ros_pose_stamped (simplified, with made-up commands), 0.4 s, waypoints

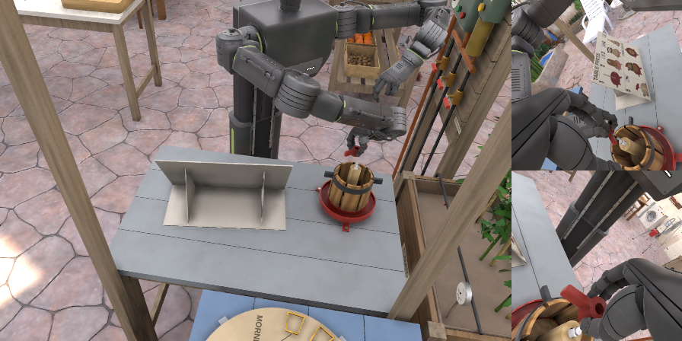R 399 52 1029, 0 -1 -100, -99 14 0, 19, tips 12 24 104, 20 54 104, 5 56 105, -9 36 47, -18 35 43. L 362 166 1177, 0 0 -100, 7 100 0, 52, tips 13 -6 105, 20 -71 105, 6 -71 105, -8 -34 56, -18 -33 50. Base. Camera 1026 -733 1837, -60 40 -69, 52 85 3
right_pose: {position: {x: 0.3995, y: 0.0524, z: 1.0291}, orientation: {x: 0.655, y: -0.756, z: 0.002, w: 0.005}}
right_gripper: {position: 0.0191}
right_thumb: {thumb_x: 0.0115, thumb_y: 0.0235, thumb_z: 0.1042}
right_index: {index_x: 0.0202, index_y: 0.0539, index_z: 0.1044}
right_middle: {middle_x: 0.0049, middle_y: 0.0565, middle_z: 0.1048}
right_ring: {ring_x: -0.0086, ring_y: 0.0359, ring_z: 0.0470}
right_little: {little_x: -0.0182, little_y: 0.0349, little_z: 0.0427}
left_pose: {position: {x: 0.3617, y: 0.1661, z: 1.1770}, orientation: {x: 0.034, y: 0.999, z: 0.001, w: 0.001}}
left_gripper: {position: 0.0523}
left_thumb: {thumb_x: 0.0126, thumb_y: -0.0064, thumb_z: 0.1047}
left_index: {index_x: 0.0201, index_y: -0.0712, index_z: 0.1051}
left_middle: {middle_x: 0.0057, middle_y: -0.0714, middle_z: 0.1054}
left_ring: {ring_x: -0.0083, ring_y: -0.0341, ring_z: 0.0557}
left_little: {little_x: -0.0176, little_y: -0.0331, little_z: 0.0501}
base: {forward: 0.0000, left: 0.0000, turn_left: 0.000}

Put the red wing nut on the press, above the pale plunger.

right_pose: {position: {x: 0.4035, y: 0.0746, z: 0.9981}, orientation: {x: 0.674, y: -0.739, z: 0.001, w: -0.001}}
right_gripper: {position: 0.0054}
right_thumb: {thumb_x: 0.0146, thumb_y: 0.0415, thumb_z: 0.0992}
right_index: {index_x: 0.0189, index_y: 0.0471, index_z: 0.1029}
right_middle: {middle_x: 0.0052, middle_y: 0.0469, middle_z: 0.1012}
right_ring: {ring_x: -0.0087, ring_y: 0.0360, ring_z: 0.0468}
right_little: {little_x: -0.0173, little_y: 0.0332, little_z: 0.0442}
left_pose: {position: {x: 0.3620, y: 0.1656, z: 1.1771}, orientation: {x: 0.034, y: 0.999, z: 0.003, w: 0.001}}
left_gripper: {position: 0.0522}
left_thumb: {thumb_x: 0.0127, thumb_y: -0.0058, thumb_z: 0.1046}
left_index: {index_x: 0.0201, index_y: -0.0714, index_z: 0.1051}
left_middle: {middle_x: 0.0057, middle_y: -0.0712, middle_z: 0.1054}
left_ring: {ring_x: -0.0083, ring_y: -0.0341, ring_z: 0.0542}
left_little: {little_x: -0.0174, little_y: -0.0331, little_z: 0.0502}
base: {forward: 0.0004, left: 0.0003, turn_left: 0.000}
